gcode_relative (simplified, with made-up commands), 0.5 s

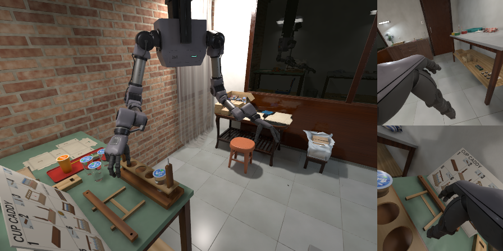R 480 -438 930, 10 -3 -99, 86 -49 10, 82, tips 15 -2 124, 25 95 125, 5 95 125, -11 40 66, -27 38 59. L 458 353 875, 44 -22 -87, -75 -62 -23, 96, tips 15 12 123, 26 -105 124, 5 -106 125, -16 -106 122, -40 -102 103. Base. Camera 1137 -369 1380, -86 31 -40, 35 94 -3

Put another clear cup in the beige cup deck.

T1 G91 G1 X-84.3 Y-83.7 Z-2.5 A-13.8 B7.5 C4.4 S81.7
